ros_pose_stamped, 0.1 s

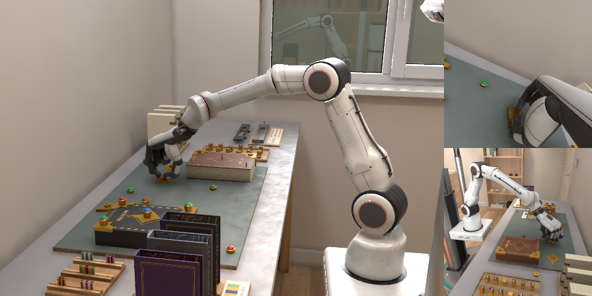R 709 -274 826, 5 -1 -100, 92 -38 5, 3, tips 24 48 155, 26 80 158, 9 64 88, -14 61 80, -31 60 72. Base. Camera 297 1259 1423, 13 -95 -30, -99 -14 1
pose: {position: {x: 0.7095, y: -0.2740, z: 0.8259}, orientation: {x: 0.832, y: 0.554, z: 0.016, w: 0.019}}
gripper: {position: 0.0026}
thumb: {thumb_x: 0.0245, thumb_y: 0.0479, thumb_z: 0.1551}
index: {index_x: 0.0262, index_y: 0.0796, index_z: 0.1576}
middle: {middle_x: 0.0091, middle_y: 0.0641, middle_z: 0.0885}
ring: {ring_x: -0.0140, ring_y: 0.0605, ring_z: 0.0799}
little: {little_x: -0.0314, little_y: 0.0598, little_z: 0.0722}
base: {forward: 0.0000, left: 0.0000, turn_left: 0.000}

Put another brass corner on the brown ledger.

pose: {position: {x: 0.7094, y: -0.2744, z: 0.8378}, orientation: {x: 0.834, y: 0.551, z: 0.015, w: 0.018}}
gripper: {position: 0.0000}
thumb: {thumb_x: 0.0256, thumb_y: 0.0625, thumb_z: 0.1485}
index: {index_x: 0.0282, index_y: 0.0656, index_z: 0.1499}
middle: {middle_x: 0.0091, middle_y: 0.0642, middle_z: 0.0885}
ring: {ring_x: -0.0142, ring_y: 0.0608, ring_z: 0.0798}
little: {little_x: -0.0309, little_y: 0.0598, little_z: 0.0720}
base: {forward: -0.0001, left: -0.0002, turn_left: 0.000}
